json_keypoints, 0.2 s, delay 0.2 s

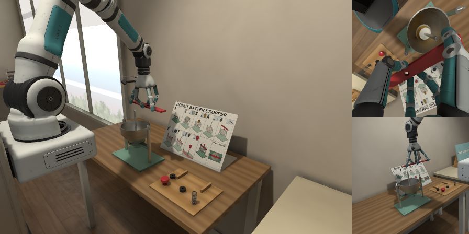R 548 140 325, 3 -2 -100, 100 -9 3, 31, tips 0 -22 145, 97 -31 141, 15 19 147, -14 20 147, -96 -32 141. Base. Camera -89 -682 609, 68 66 -32, 70 -72 -1
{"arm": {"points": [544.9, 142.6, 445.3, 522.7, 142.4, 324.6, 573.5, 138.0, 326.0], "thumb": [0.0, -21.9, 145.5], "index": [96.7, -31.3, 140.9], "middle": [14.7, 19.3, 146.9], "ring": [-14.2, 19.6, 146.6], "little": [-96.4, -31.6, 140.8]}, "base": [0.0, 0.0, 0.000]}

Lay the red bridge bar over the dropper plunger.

{"arm": {"points": [536.6, 233.7, 440.4, 522.2, 232.8, 319.8, 558.6, 232.0, 321.0], "thumb": [0.0, -12.7, 140.7], "index": [96.4, -31.2, 141.1], "middle": [12.3, 12.8, 144.0], "ring": [-10.9, 12.8, 143.8], "little": [-96.4, -31.4, 141.1]}, "base": [-0.1, 0.0, 0.000]}
